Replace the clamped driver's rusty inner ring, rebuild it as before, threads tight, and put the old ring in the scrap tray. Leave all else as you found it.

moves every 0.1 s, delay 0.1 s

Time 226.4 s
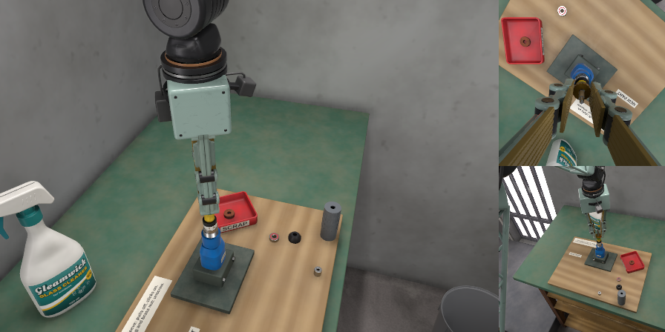C538 R480619382500600500504500400026e572469348

R500500500500525500500
hold
hold
hold
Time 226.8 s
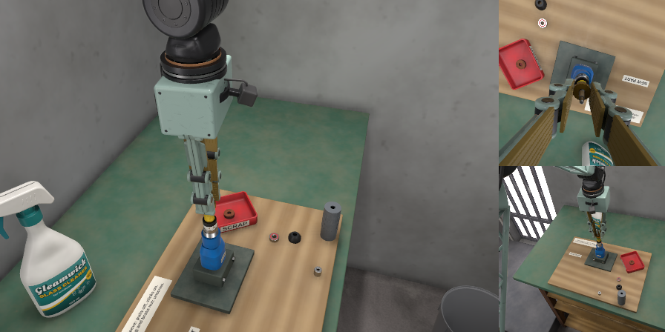C538 R480619382500600500482500402026e572469348

R500500500500499500510
R500500500500496500500
R500500500500483500500
R500500500500468500500
R500500500500460500500
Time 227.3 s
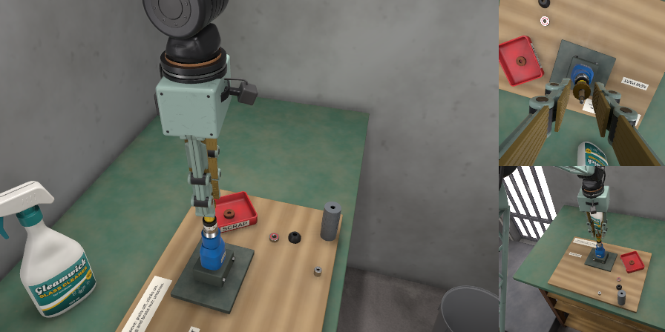C538 R480619382500600500499500400036e572469348

R500500500500458500500
R500500500500459500500
R500500500500459500500
R500500500500459500500
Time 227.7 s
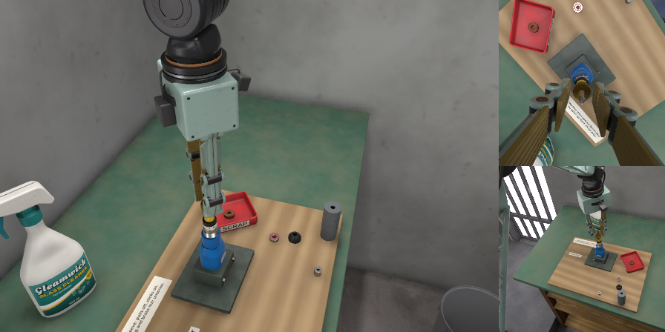C538 R480619382500600501562500422036e572469348

R500500500500459500500
R500500500500459500500
R500500500500458500500
R500500500500459500500
